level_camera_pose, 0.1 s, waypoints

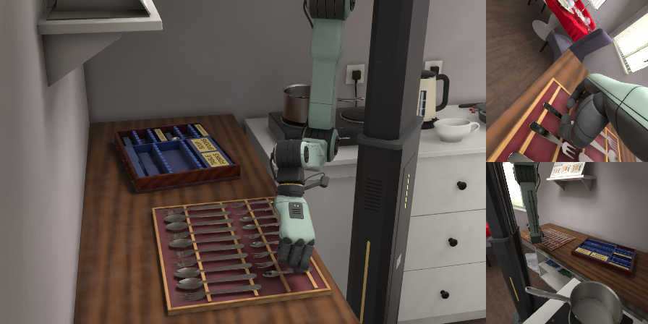R 114 775 1210, -18 98 3, 19 6 -98, 6, tips 23 39 129, 24 74 131, 8 53 89, -14 49 80. Base. Camera 813, 0 39 92, 100 0 0
R528694552482598503519506402006t500500500i500500500m500500500r500500500 B500500500

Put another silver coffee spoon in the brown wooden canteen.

R528698553481598502519506402005t500501500i500499500 B500500501
